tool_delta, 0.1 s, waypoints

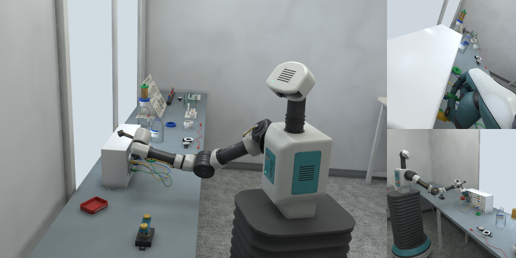R -244 768 1795, -22 96 20, 9 -18 98, 0, tips 17 36 105, 19 56 107, 7 45 63, -10 44 56, -22 42 51. Base. Camera 896, 2 32 95, 100 -5 0

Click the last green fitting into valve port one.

R504499500500500500500t505525481i506475479m500500500r500500500l501500500 B500500500
